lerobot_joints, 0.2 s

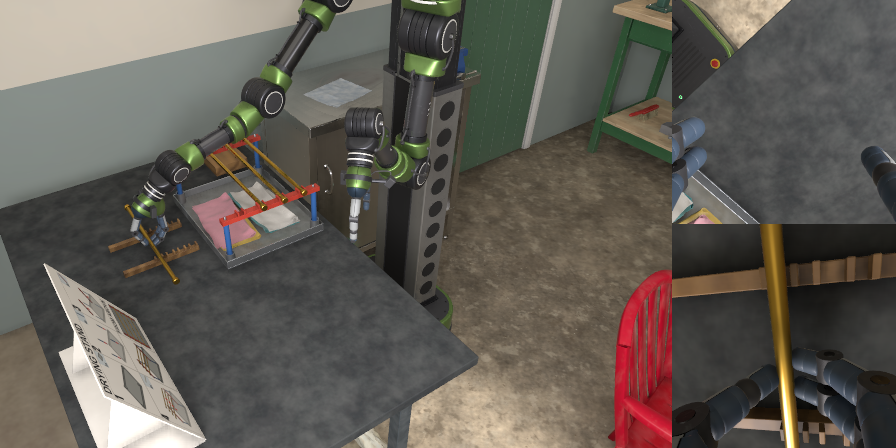R joints -11 41 39 -16 -32 -159, 788 -107 841, 17 0 -99, -99 1 -17, 6, tips 0 -11 145, 12 12 146, -12 12 147. L joints 21 2 140 -16 -104 -165, 404 374 1047, 0 0 -100, 71 71 0, 113, tips 0 66 146, 12 -64 146, -12 -64 147. Torso joints 658. Base. Camera 1105 1302 1918, -45 -66 -61, -82 57 0
{"right_j1.pos": -10.8, "right_j2.pos": 41.5, "right_j3.pos": 39.1, "right_j4.pos": -16.2, "right_j5.pos": -32.2, "right_j6.pos": -158.7, "right_grip.pos": 5, "right_thumb_x.pos": 0.0, "right_thumb_y.pos": -10.9, "right_thumb_z.pos": 144.7, "right_index_x.pos": 11.5, "right_index_y.pos": 12.4, "right_index_z.pos": 146.4, "right_middle_x.pos": -11.5, "right_middle_y.pos": 12.2, "right_middle_z.pos": 146.6, "left_j1.pos": 20.8, "left_j2.pos": 1.5, "left_j3.pos": 140.4, "left_j4.pos": -15.8, "left_j5.pos": -103.8, "left_j6.pos": -165.0, "left_grip.pos": 89, "left_thumb_x.pos": 0.0, "left_thumb_y.pos": 65.7, "left_thumb_z.pos": 145.7, "left_index_x.pos": 11.5, "left_index_y.pos": -64.0, "left_index_z.pos": 146.4, "left_middle_x.pos": -11.5, "left_middle_y.pos": -64.0, "left_middle_z.pos": 146.8, "t1.pos": 657.6, "forward.pos": 0.0, "left.pos": 0.0, "turn_left.pos": 0.0}

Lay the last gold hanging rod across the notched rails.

{"right_j1.pos": -10.7, "right_j2.pos": 39.9, "right_j3.pos": 45.9, "right_j4.pos": -14.2, "right_j5.pos": -37.2, "right_j6.pos": -161.1, "right_grip.pos": 0, "right_thumb_x.pos": 0.0, "right_thumb_y.pos": 2.9, "right_thumb_z.pos": 137.9, "right_index_x.pos": 11.5, "right_index_y.pos": -0.7, "right_index_z.pos": 141.0, "right_middle_x.pos": -11.5, "right_middle_y.pos": -1.7, "right_middle_z.pos": 141.0, "left_j1.pos": 20.8, "left_j2.pos": 1.5, "left_j3.pos": 140.5, "left_j4.pos": -15.7, "left_j5.pos": -103.7, "left_j6.pos": -165.0, "left_grip.pos": 89, "left_thumb_x.pos": 0.0, "left_thumb_y.pos": 64.7, "left_thumb_z.pos": 145.8, "left_index_x.pos": 11.5, "left_index_y.pos": -64.1, "left_index_z.pos": 146.3, "left_middle_x.pos": -11.5, "left_middle_y.pos": -64.5, "left_middle_z.pos": 146.7, "t1.pos": 657.7, "forward.pos": 0.0, "left.pos": 0.0, "turn_left.pos": 0.0}
